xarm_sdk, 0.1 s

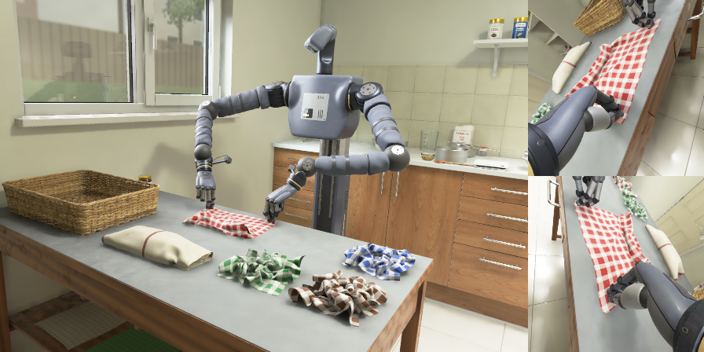R 535 -216 16, 1 1 -100, 64 77 1, 0, tips 16 39 126, 24 48 125, 6 46 125, -9 40 66, -21 39 60. L 497 70 14, 0 0 -100, -79 61 0, 0, tips 14 -57 120, 23 -53 124, 5 -59 123, -10 -43 56, -22 -42 51. Base. Camera 1664 813 463, -81 -55 -21, -57 82 4
right.set_servo_cartesian([534.6, -216.0, 16.4, 179.4, 0.2, 140.4])
right.set_gripper_position(0)
right.move_thumb(15.9, 39.3, 126.0)
right.move_index(24.3, 48.5, 125.2)
right.move_middle(6.1, 46.5, 125.3)
right.move_ring(-9.5, 40.4, 66.0)
right.move_little(-21.4, 39.0, 60.0)
left.set_servo_cartesian([496.6, 69.9, 13.7, -179.9, -0.1, -127.9])
left.set_gripper_position(0)
left.move_thumb(14.2, -57.3, 119.9)
left.move_index(23.3, -53.0, 123.8)
left.move_middle(5.0, -58.9, 122.8)
left.move_ring(-9.7, -42.9, 55.9)
left.move_little(-21.9, -41.9, 50.9)
base.move(0.0, 0.0, 0.0)

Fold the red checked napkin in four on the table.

right.set_servo_cartesian([535.2, -215.5, 14.7, 179.3, 0.2, 140.4])
right.move_thumb(16.9, 59.3, 118.0)
right.move_index(21.3, 39.5, 121.2)
right.move_middle(5.1, 38.5, 121.3)
right.move_ring(-10.5, 40.4, 64.0)
right.move_little(-21.4, 38.9, 58.0)
left.set_servo_cartesian([497.0, 70.0, 13.2, -180.0, -0.1, -127.9])
left.move_thumb(19.8, -81.2, 104.6)
left.move_index(20.0, -38.8, 117.1)
left.move_middle(5.2, -47.5, 117.2)
left.move_ring(-9.8, -43.2, 55.8)
left.move_little(-21.3, -41.0, 51.4)
